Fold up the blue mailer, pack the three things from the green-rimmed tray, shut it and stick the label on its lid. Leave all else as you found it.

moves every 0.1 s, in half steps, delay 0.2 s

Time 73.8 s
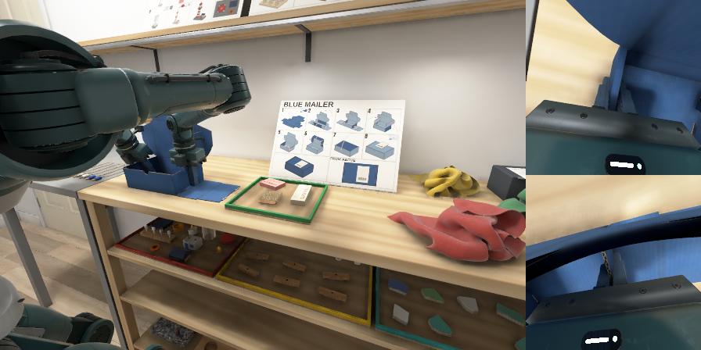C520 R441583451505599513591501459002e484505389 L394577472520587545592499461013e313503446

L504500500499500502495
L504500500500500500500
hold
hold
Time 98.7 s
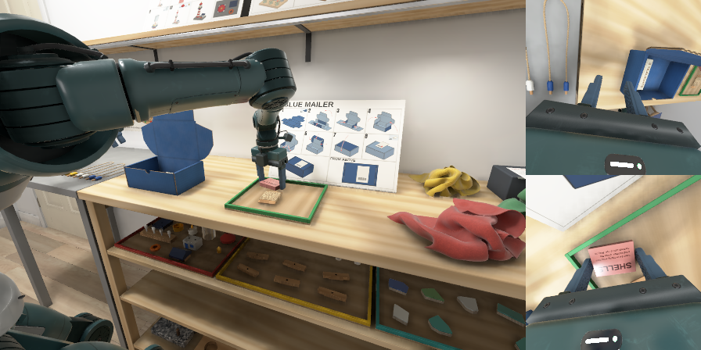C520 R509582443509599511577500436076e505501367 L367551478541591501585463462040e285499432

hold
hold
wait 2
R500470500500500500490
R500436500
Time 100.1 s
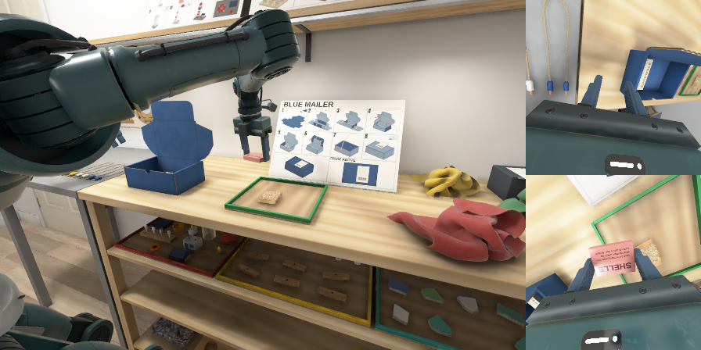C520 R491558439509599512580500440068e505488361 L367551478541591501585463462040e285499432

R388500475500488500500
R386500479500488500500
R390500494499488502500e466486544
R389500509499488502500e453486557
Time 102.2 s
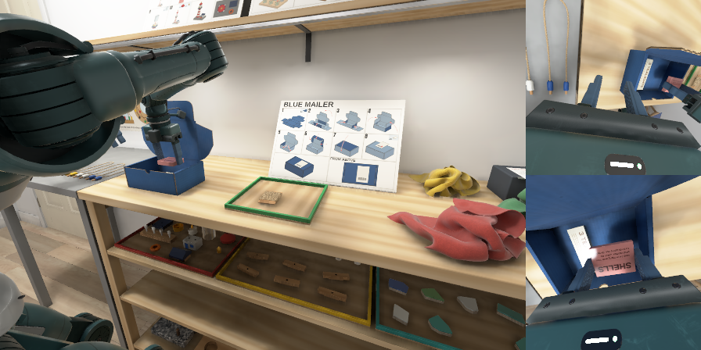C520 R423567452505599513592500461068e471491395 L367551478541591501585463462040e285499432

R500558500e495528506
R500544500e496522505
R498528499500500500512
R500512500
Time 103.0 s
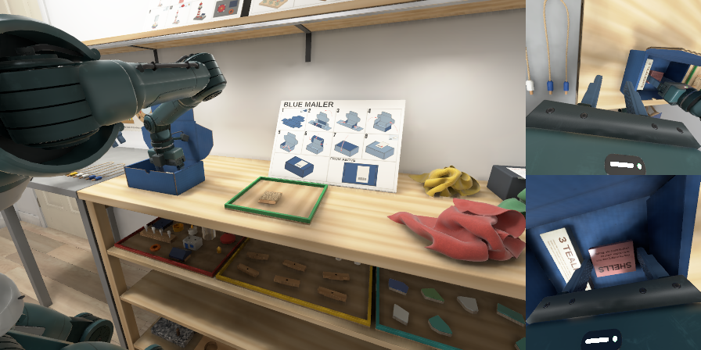C520 R423582452505599513592500461080e469498397 L367551478541591501585463462040e285499432

R501470498
R499436497
R497406492
R497400483e514438480
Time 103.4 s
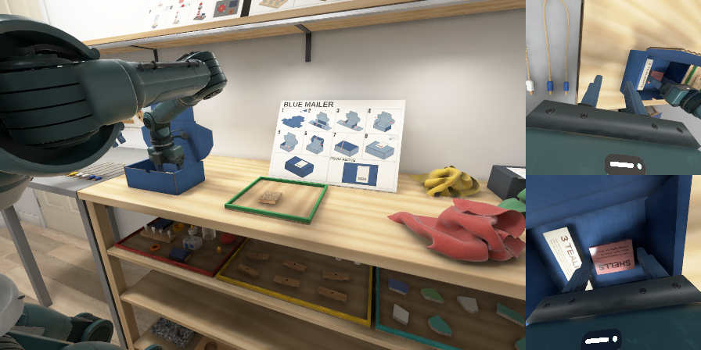C520 R423578452505599513592500461080e470497397 L367551478541591501585463462040e285499432

R515412474
R539436465
R570468460500500500500
R594490456501498498500
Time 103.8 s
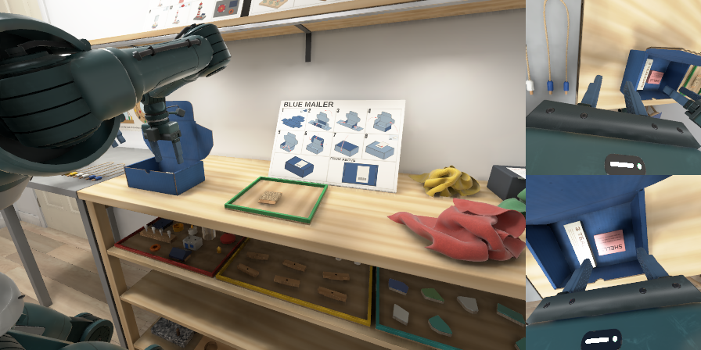C520 R426558447505599513592500461080e476484390 L367551478541591501585463462040e285499432

R605502452501498498500e581492432
R603502452e577494426
R602502453500498500500e573500422
R606506455500498500500e567508419
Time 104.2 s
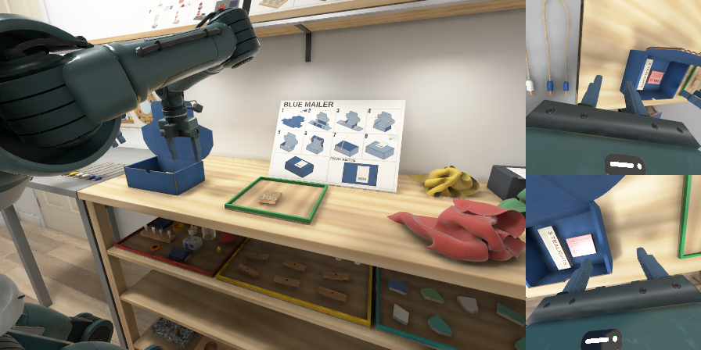C520 R444557438506599514592500462080e489483381 L367551478541591501585463462040e285499432

R607510458e558512419
R606512460498498499497e551518420
R607516462e546524422
R606516464498498499500e538522425
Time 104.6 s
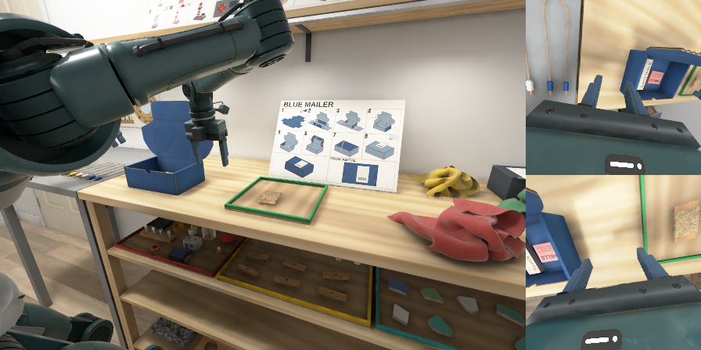C520 R469559427505599515593500463077e506485359 L367551478541591501585463462040e285499432

R606518464e530520428
R608516465499498502497e525522430
R608516465
R600514466498498499500
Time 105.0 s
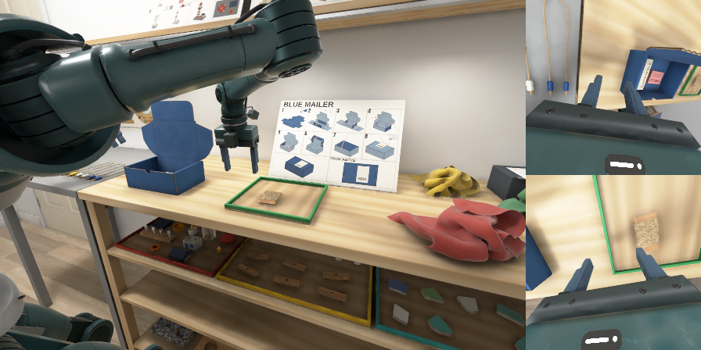C520 R491562420505599514594501465074e513490343 L367551478541591501585463462040e285499432

R564510477
hold
hold
hold
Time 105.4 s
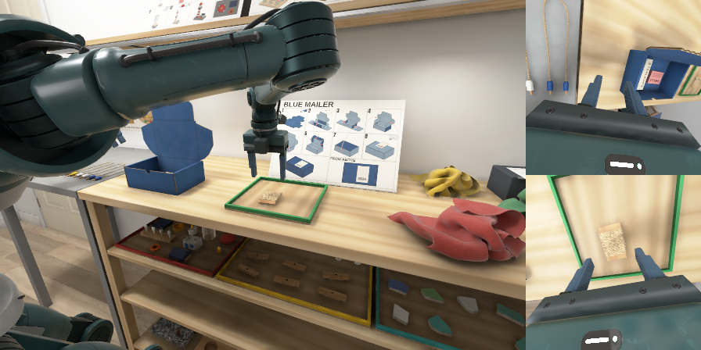C520 R506564414505599513594500466074e515493335 L367551478541591501585463462040e285499432

hold
hold
R502536510
R505570518
R507574514e498516528
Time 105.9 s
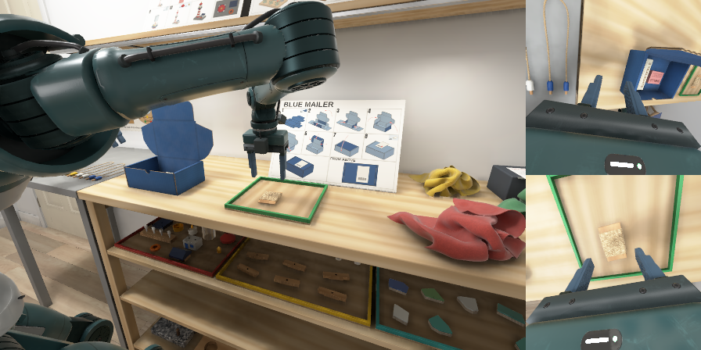C520 R505564415505599513594500466074e515493335 L367551478541591501585463462040e285499432

R503552508
R501540503
R500534500
R500522500
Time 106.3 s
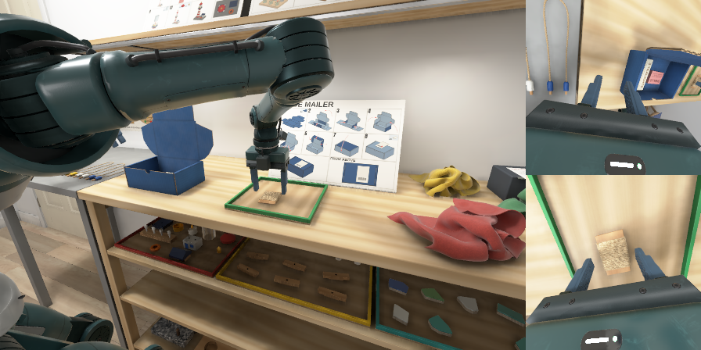C520 R506577417505599513594500466074e514496341 L367551478541591501585463462040e285499432

hold
hold
R500500500500500500485
hold
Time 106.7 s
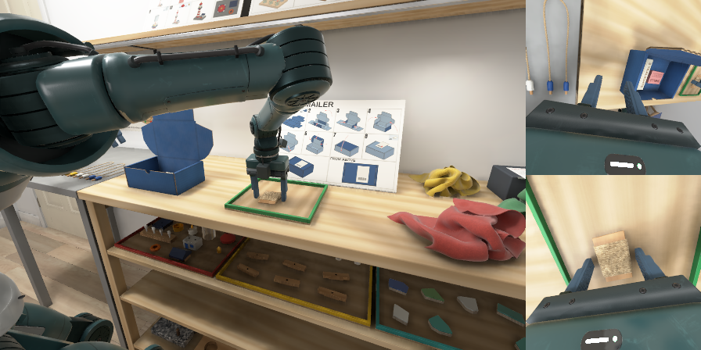C520 R506582417505599513594500466074e514498342 L367551478541591501585463462040e285499432

hold
hold
R500500500500500500485
hold
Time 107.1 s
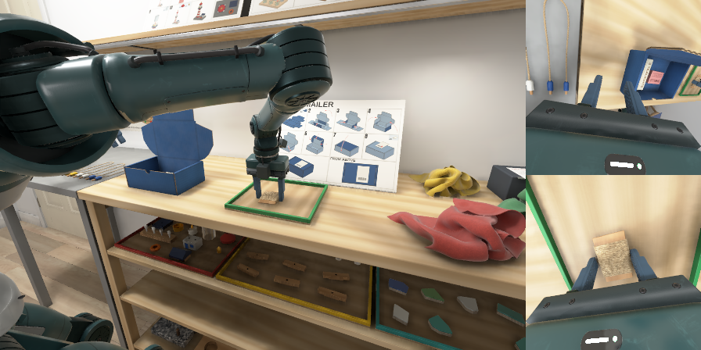C520 R506582417505599513594500466059e514498342 L367551478541591501585463462040e285499432

hold
hold
hold
hold
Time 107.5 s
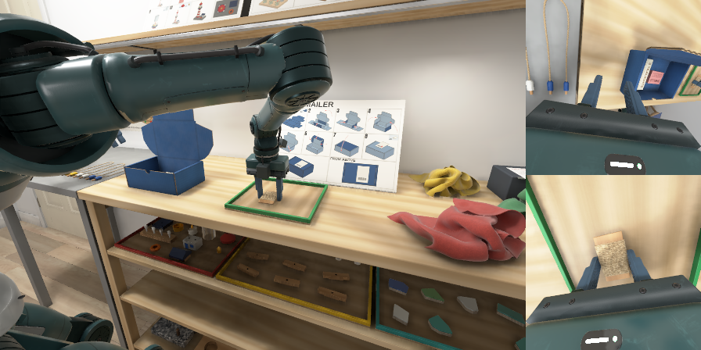C520 R506582417505599513594500466047e514498342 L367551478541591501585463462040e285499432

R500470500500500500496
R500438500
R496408503
R490402502e497464488
R467418509e493464506
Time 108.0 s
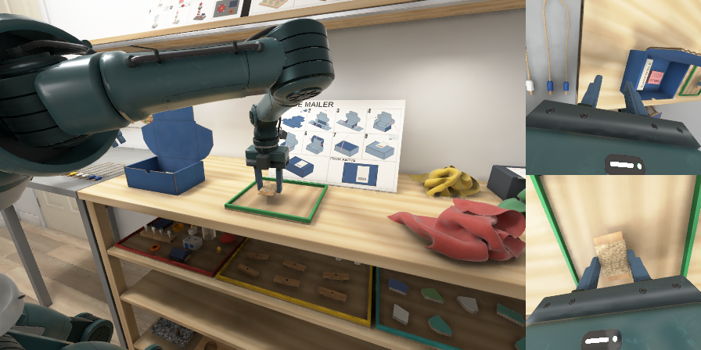C520 R506574417505599513594500465047e514497340 L367551478541591501585463462040e285499432

R441446516e490470522
R415474524500502500500e486474540
R400488528
R391496530503502499500
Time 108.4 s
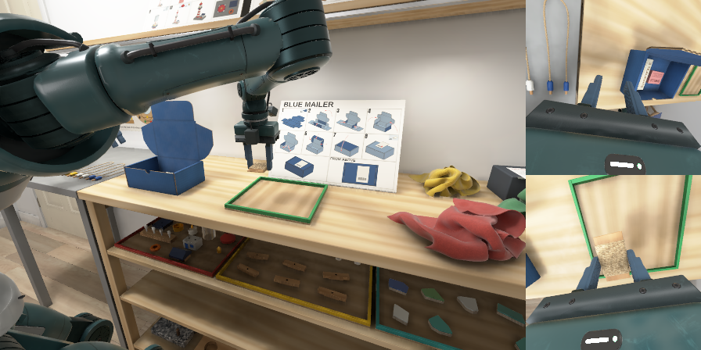C520 R497558420505599513594500465047e513490341 L367551478541591501585463462040e285499432

R388498531
R390500532502502501500e462480575
R390500532500502500500
R392498537500502500500
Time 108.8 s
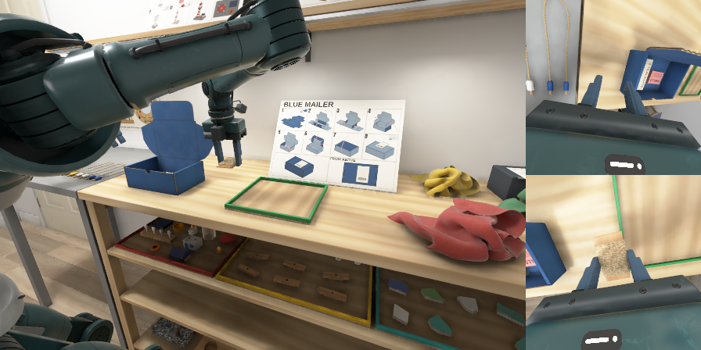C520 R474557427506599514593500464047e508486354 L367551478541591501585463462040e285499432

R393500542
R395500548499502502500e432494583
R396502550499504502500e425496579
R399504554e421502573
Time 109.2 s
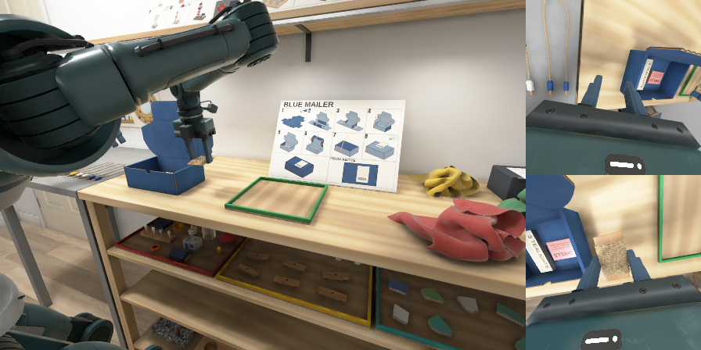C520 R449557436506599513593500462047e494483376 L367551478541591501585463462040e285499432

R408506554e423512565
R415508553e421514558
R428510550500500500500
R456508532
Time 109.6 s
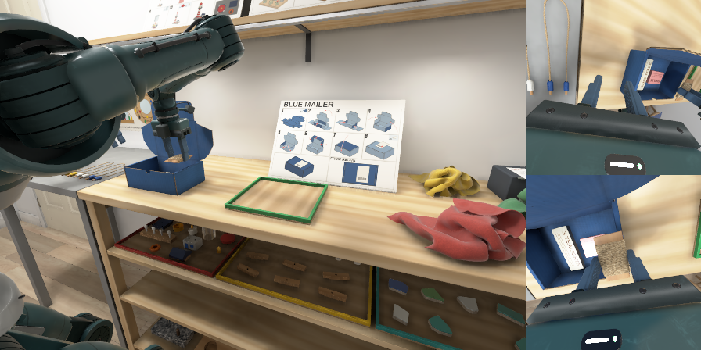C520 R429558448506599513592500461047e477484390 L367551478541591501585463462040e285499432

R485502513
hold
hold
hold
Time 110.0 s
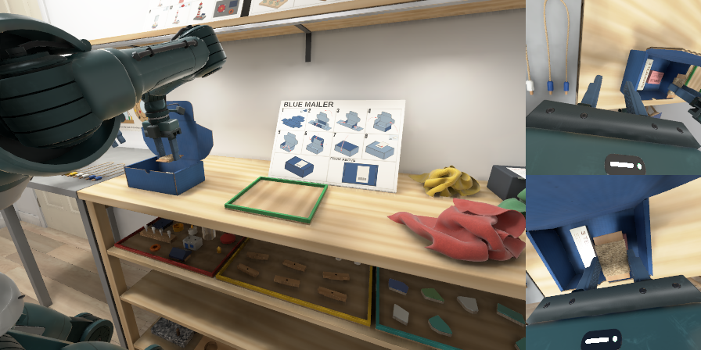C520 R423559452506599513592500461047e471486394 L367551478541591501585463462040e285499432

hold
R501532498
R501564498
R500584500
R499578502e493538510
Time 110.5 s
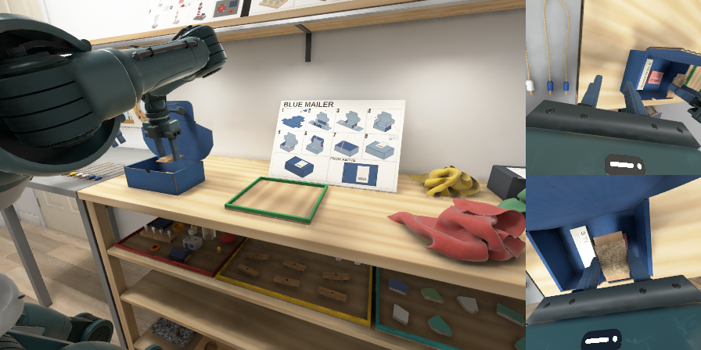C520 R423561452506599513592500461047e471487394 L367551478541591501585463462040e285499432

R500560500e491528509
R500534500502500501516
R500516500
R501506498
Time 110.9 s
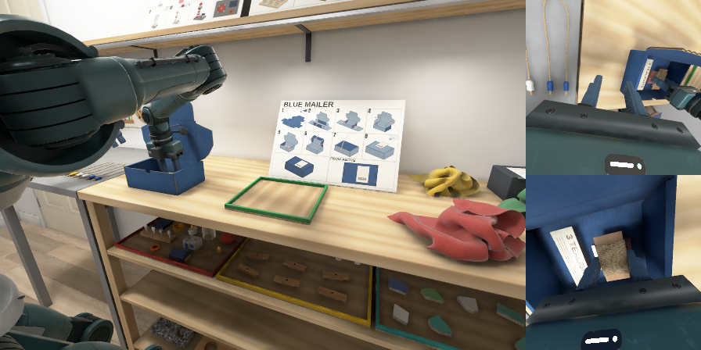C520 R423577452506599513592500461047e470495397 L367551478541591501585463462040e285499432

hold
hold
R500504500498500499500
hold
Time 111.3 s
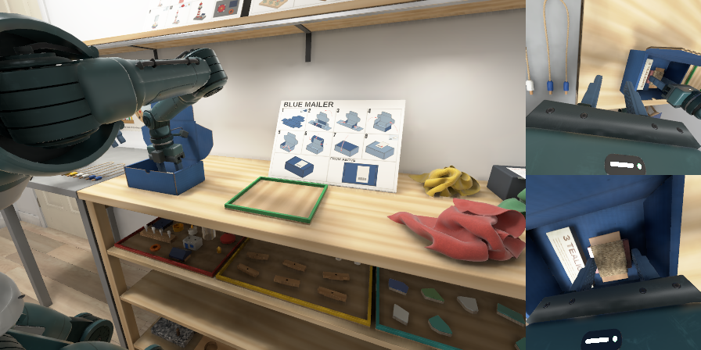C520 R423579452505599514592501461063e470496397 L367551478541591501585463462040e285499432

hold
R500474500 L509500500509522495500
R499440497 L516500499518544491500
R496410489 L519500498520554490500
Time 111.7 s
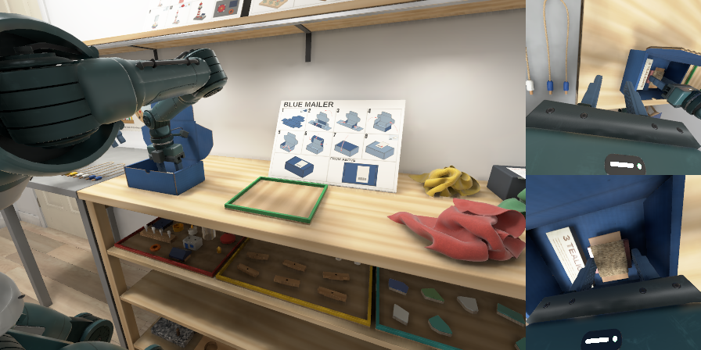C520 R423579452505599513592500461063e470496397 L367551478541591501584463461040e285499432

R496402480502496501496e515438478 L519500498520556490500
R513418482507474503500 L521500497521558488500
R532446489514450507495 L520502496521558488500
R550474493520430509500 L520502496521556488500e513506510
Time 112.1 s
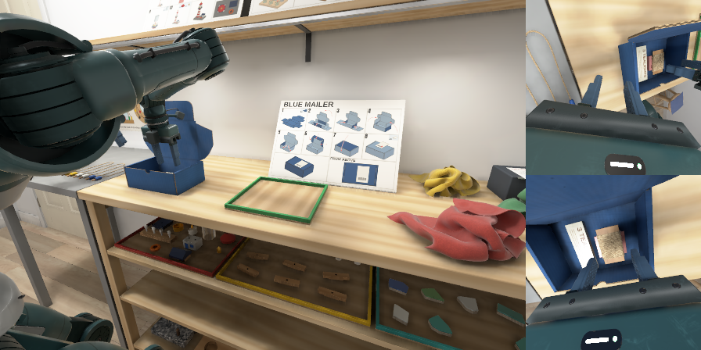C520 R423559449503599516595502468059e475485392 L371551477549587496555466423040e286502433

R557486496525418512495 L520500496520556490500e515504511
R560492495527412513500 L517500497520554490500e516506512
R558492494527412513495 L517502497521554488500e516508512
R556490494525414512500e571568430 L515502496521554488500
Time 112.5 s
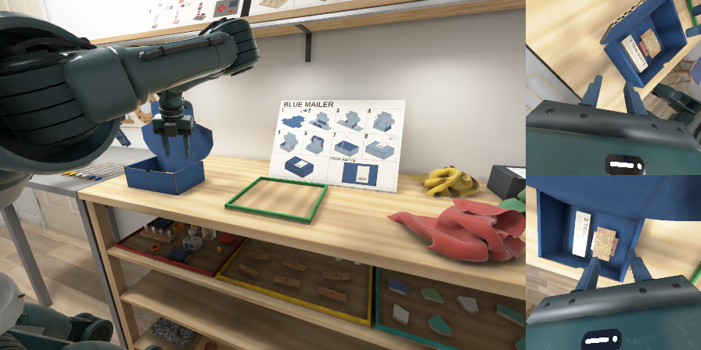C520 R433555448486595528598509516050e489486382 L375551477552585489521475406040e288503434

R554488493527414513495e555590440 L515500496520554490500
R558492490527414513500e539604450 L517500497520552490500e512506508
R561490489528414511500e520594467 L517502497520552490500
R542494491521438508500e507562481 L511502496514538493500
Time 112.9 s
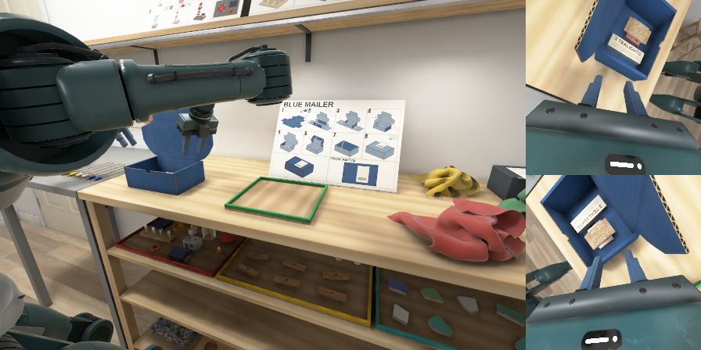C520 R445553446460587529569508572040e504500367 L378551476553583481482490402040e292505437

R515498496509472504500e500524496 L504500500506516496500
R501500498
L498502499500500500500
hold
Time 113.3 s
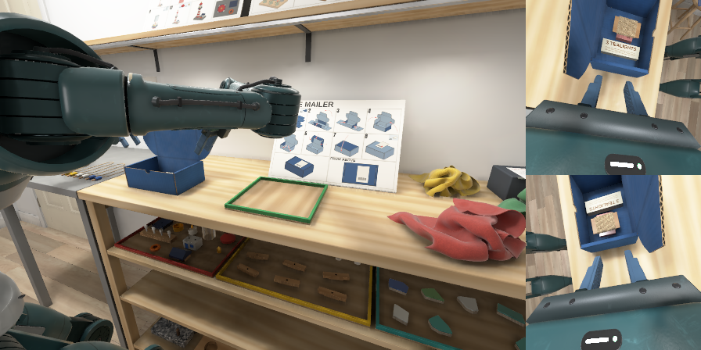C520 R453552444446582522540501592040e507514362 L380551475553582477461499408040e295505439

R500494500 L500494500
R500480500e499480502 L500480500e500482500
R500462500e499460502 L500464500e500462500
R500450500e499450502 L500452500e500450500
R500446500e499448502 L500446500e500450500
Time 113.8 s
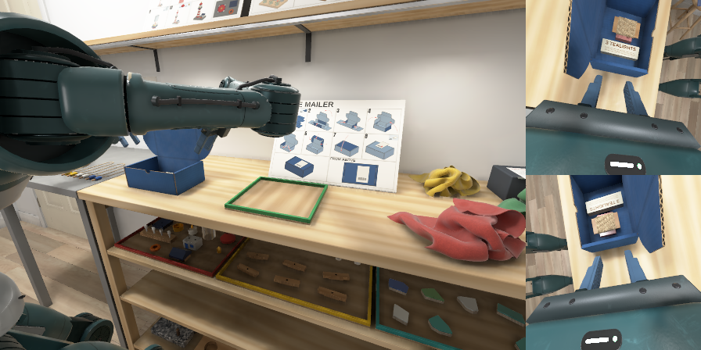C520 R453549445447582522540501592040e507510362 L380548475552582477460499408040e295501439

R499444502e499450502 L500444500e500450500
R500450500e499452502 L500448500e500452500
R500456500e500454500 L500456500e500454500
R500468500e501458498 L500468500e500458500
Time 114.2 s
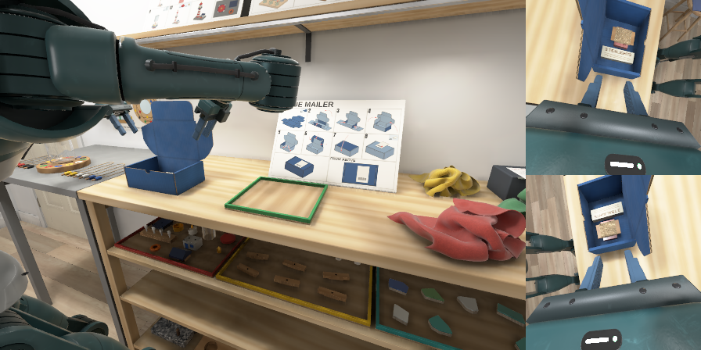C520 R453539445447582522540501592040e507501363 L380539475552582477461499408040e295493439

R500484500 L500484500
hold
hold
hold
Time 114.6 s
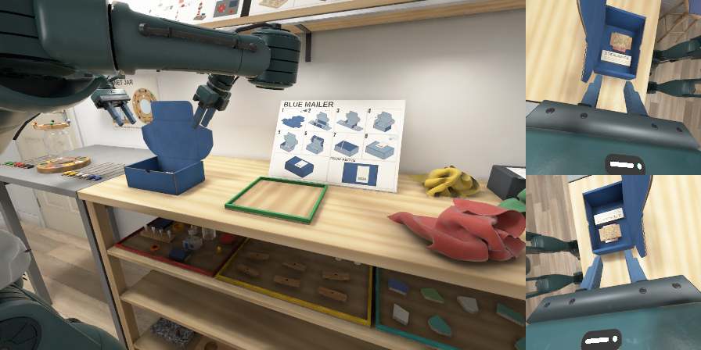C520 R453532445447582522540501592040e507493362 L380531475552582477461499408040e295485439

hold
R509500527500498500500 L512500526500502500500
R518500555 L523500553500504500500
R524500571501496498500 L531502566500504500500
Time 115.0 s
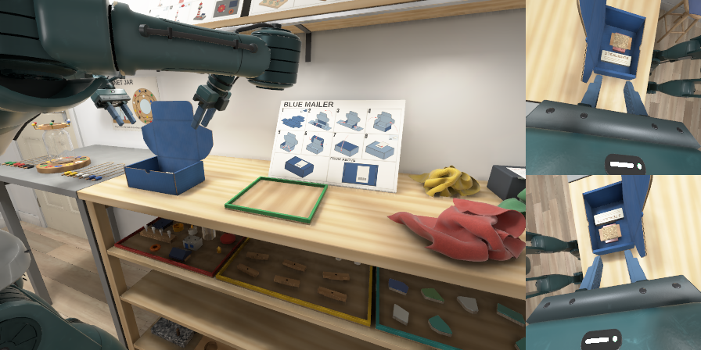C520 R453532445447582522540501592040e507494362 L380531475552582477461499408040e295486439

R520502565501498498488 L529504560500504500488
R502516543 L527516531
R485532522500500500480 L525532503500500500479e523504509
R475540510 L525540490e510508502
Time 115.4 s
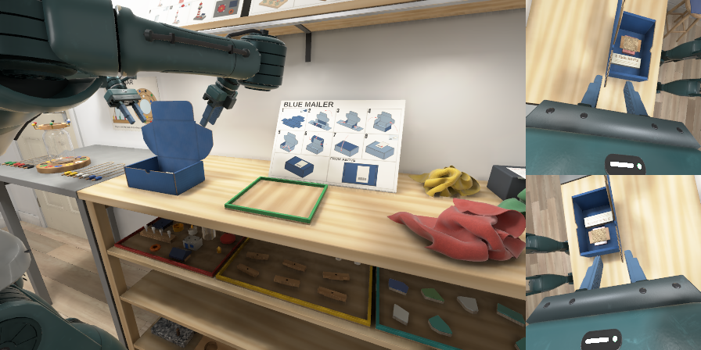C520 R457532457447582521538501593035e501494372 L386532487552582475458499409037e307487445

R474538508501500498481 L523536489503500499481
R484524506 L515524492
L506510496500500500500
hold
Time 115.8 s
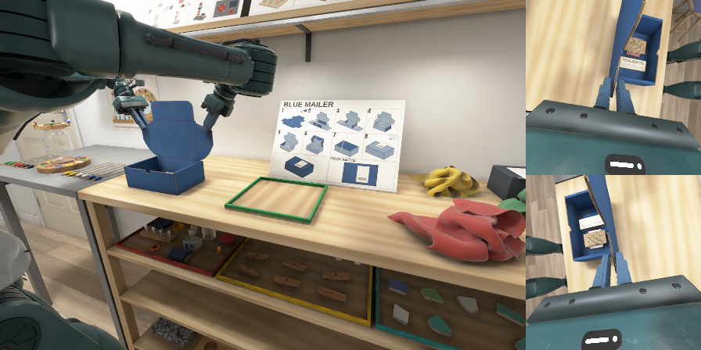C520 R453539460447582521538501593007e497497376 L391539487552582475457499409007e311489446

R496502498499504502500 L502502496500494500500
R493504492500532500500e525490472 L499504488500468500500
R488504483500560500500 L498504481499440502500
R483504479500574500500 L499502475499426502500
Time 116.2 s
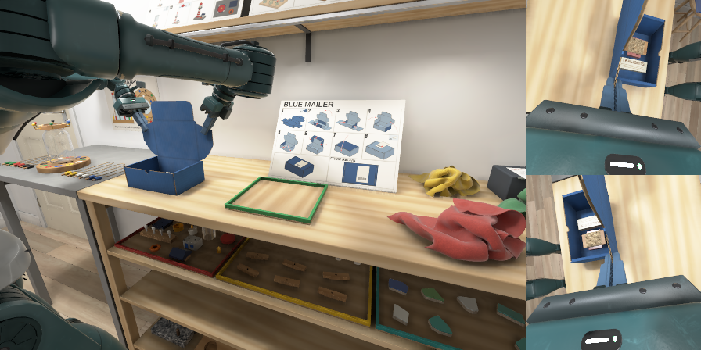C520 R453540461448582522539500592002e497497376 L392540486552582476459500409002e310489446

R480504482500574500500 L501504474499424502500
R479506483500568500500 L503504475501430503500
R478506485500564500500e499518497 L506504474502436501500
R477506489502560501500e489540508 L506504474500440500500
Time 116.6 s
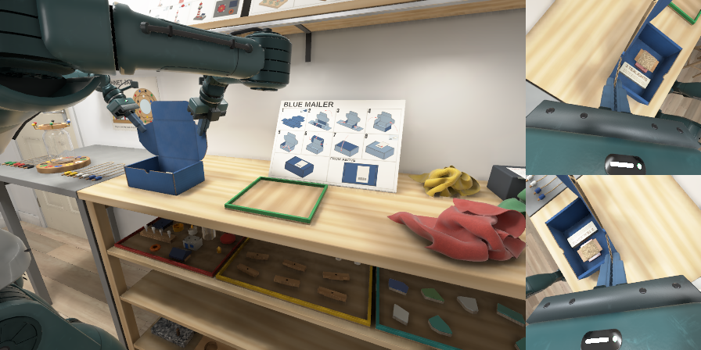C520 R450540457464582545577499564002e505494367 L391540482558581504506500400002e297486440

R476506491502562501500e477538525 L510506474500440500500e504508500
R475506492504562502500e471520537 L512506475500438500500e516536508
R472508493506566501500e459520549 L515508474502434496500e531546519
R469510492511570501500e445526560 L517508473505428494500
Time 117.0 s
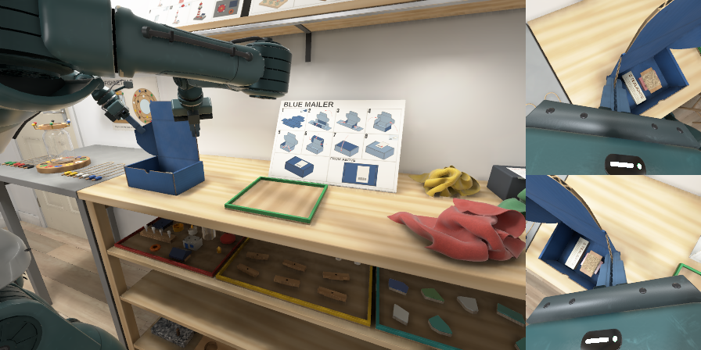C520 R446540455489580559598498522002e503498368 L392540477551580532551502414002e293484438

R466514488517570501500e436534560 L517512468510430487500
R465518485526566501500e432540554 L515516465517436484500
R469526476536542495500e450542531 L506524463527458480500
R474534470541514488500e472542507 L497532461538484480500
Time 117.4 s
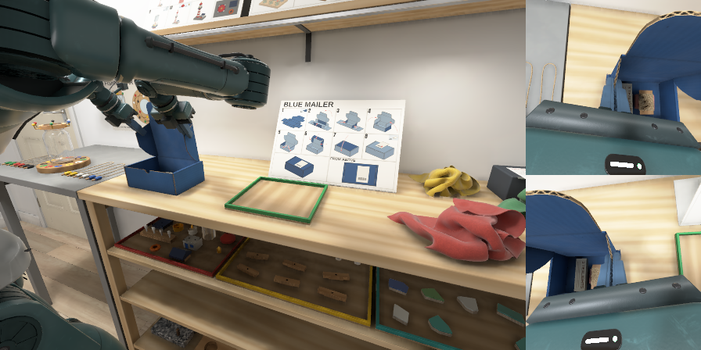C520 R441541453521574564596498471002e493503379 L394541472532574559587501451002e302492442

R480540468544500483500e486544493 L492538461542500482500
R482542469544498483500e480544495 L493540463543504485500
R482546472544498483500e475546497 L494544466543504485500
R485546475539496483500 L497542470540504486500
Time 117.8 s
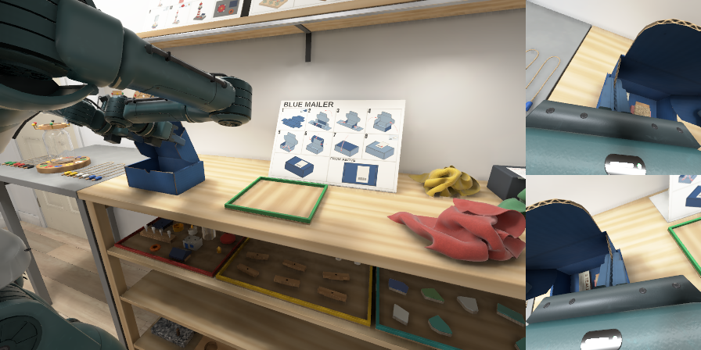C520 R436546447540548578588503453002e485512382 L393546465529548583595496470002e307504442

R488532483522496491500 L500530478524504491500
R490516493505498498500
R492508498
hold
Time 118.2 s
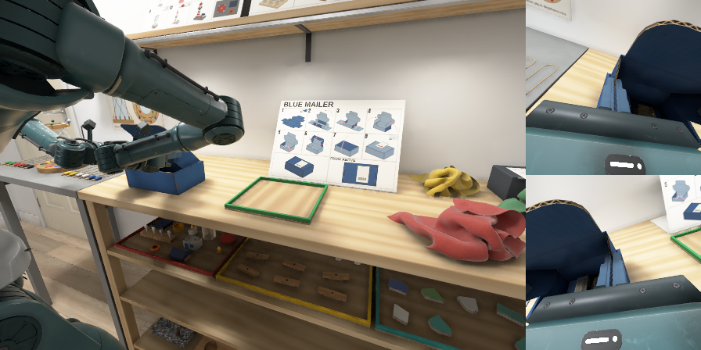C520 R435553442544517588589506455002e480521382 L391553460533517593594493468002e309516439

R494508499494496499516
hold
L504506495496502503500
L503506499
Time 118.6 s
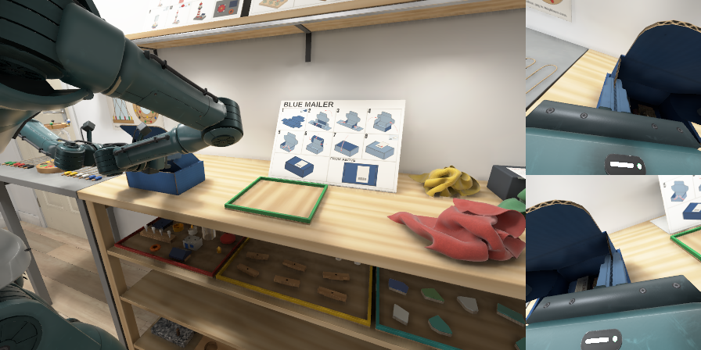C520 R434554442544517588589506454006e480521382 L391553460533517593594493468002e309516439

R499498497496498503500
R493486483474494508500 L500506500
R484472464446486512500e535460497 L496506500
R470458450429486519500e527454504 L493506501
